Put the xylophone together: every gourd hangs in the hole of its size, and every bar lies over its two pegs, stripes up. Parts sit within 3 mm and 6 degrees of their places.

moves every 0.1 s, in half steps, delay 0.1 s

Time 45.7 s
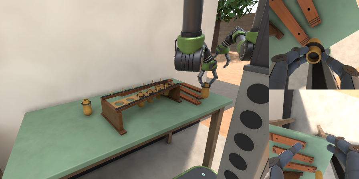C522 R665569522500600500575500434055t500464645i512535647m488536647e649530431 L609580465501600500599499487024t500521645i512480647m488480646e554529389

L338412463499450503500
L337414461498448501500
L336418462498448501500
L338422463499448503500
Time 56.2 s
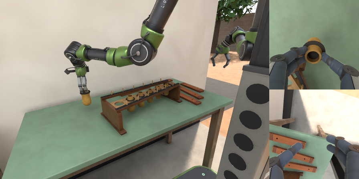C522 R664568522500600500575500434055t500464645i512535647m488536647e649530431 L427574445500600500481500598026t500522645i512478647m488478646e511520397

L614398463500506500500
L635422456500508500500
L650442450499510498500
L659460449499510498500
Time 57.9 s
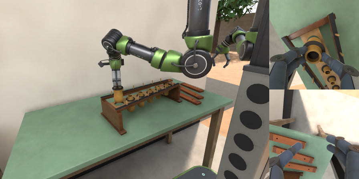C522 R664568522500600500575500434055t500464645i512535647m488536647e649530431 L478566429500600500490500600026t500522645i512478647m488478646e557529379

L502542499
L502560499
L501574497
L501582497
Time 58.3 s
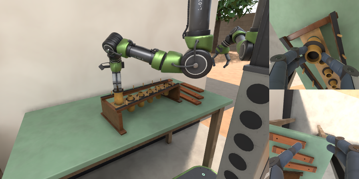C522 R664569522500600500575500434055t500464645i512535647m488536647e649530431 L478571429500600498490502600026t500522645i512478647m488478646e558529379

L501578497
L501570497
L502554499
L502540499
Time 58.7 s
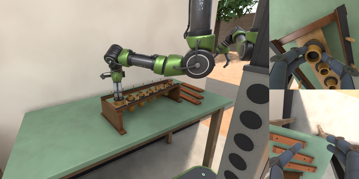C522 R664569522500600500575500434055t500464645i512535647m488536647e649530431 L478584429500600498490502600026t500522645i512478647m488478646e559529378

L502524499
hold
hold
hold
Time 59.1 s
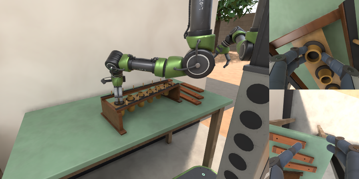C522 R664569522500600500575500434055t500464645i512535647m488536647e649530431 L478588429500600498490502600026t500522645i512478647m488478646e559529378

hold
R482518505500486500500 Lt500493498i500507498m500507498
R463540511500470500500 L501500497t500500499i500501500m500501500
R435570522500450500500 Lt500501500i500498500m500498500
R415590528500434500500 L499498498t500502500i500497500m500497500
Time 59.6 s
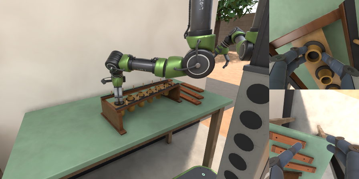C522 R663571523500600500578500438055t500464645i512535647m488536647e649530431 L478588429500600498490502600028t500523645i512477647m488478647e559529378

R399604532500422500500 L496482497t500503500i500496500m500496500
R392608536501414502500 L491464496500498500500t500506500i500494500m500494500
R386608537501410502500 L471446489500492500500
R384602538499408503500 L453440480502488499500i500497500
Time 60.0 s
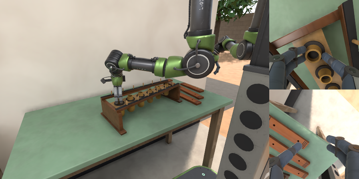C522 R647588529501600500597499477055t500464645i512535647m488536647e650529441 L477586429499600498490502599039t500528645i512472647m488473647e558529379

R383592536499410503500 L442448477502484499500
R390578533501414502500 L447464479504486498500
R406558528501428502500 L465480485t500501501
R427538521501444502500 L481490490
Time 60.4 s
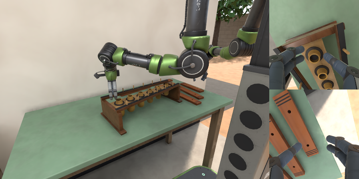C522 R629602535500600500597500524055t500464645i512535647m488536647e648526457 L469578426500600499483501598043t500530645i512470647m488470647e553530381

R455520513501464502500 L494494494501498502500
hold
hold
R499498498500498500500
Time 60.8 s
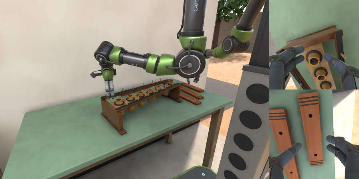C522 R621606537500600500590500543055t500464645i512535647m488536647e646524462 L468577425500600500481500598044t500531646i512470647m488470647e553530381

hold
hold
R500516500
R500532500
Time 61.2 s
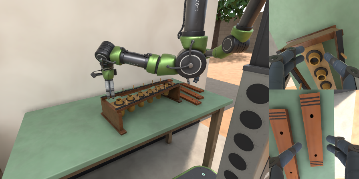C522 R621606537500600500590500544055t500464645i512535647m488536647e646524463 L468577425500600500481500598044t500531646i512470647m488470647e553530381

R500546500
R502548499
R502542499
R502532499
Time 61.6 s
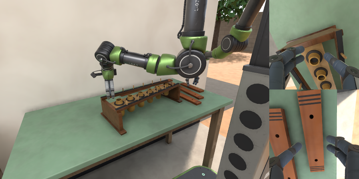C522 R621613537500600500590500544055t500464645i512535647m488536647e645523466 L468577425500600500481500598044t500531646i512470647m488470647e553530381

R501520497
hold
hold
hold
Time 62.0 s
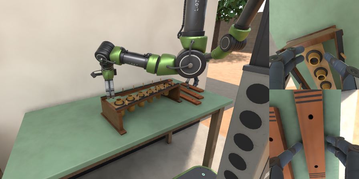C522 R621616537500600500590500544055t500464645i512535647m488536647e645522467 L468577425500600500481500598044t500531646i512470647m488470647e553530381

hold
Rt500505500i500495500m500494500
R502500499
Rt500505500i500495500
Rt500505500i500495500m500494500
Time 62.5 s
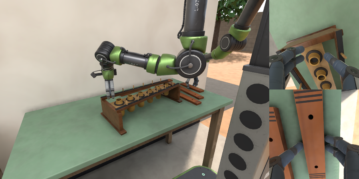C522 R621616537500600500590500544046t500468645i512531647m488531647e645522468 L468577425500600500481500598044t500531646i512470647m488470647e553530381

R499500498t500501500i500495500m500494500
Rt500499500i500499500m500498500
Rt500508498i500494498m500494498
Rt500518495i500489497m500488496
Rt500524492i500484495m500483495
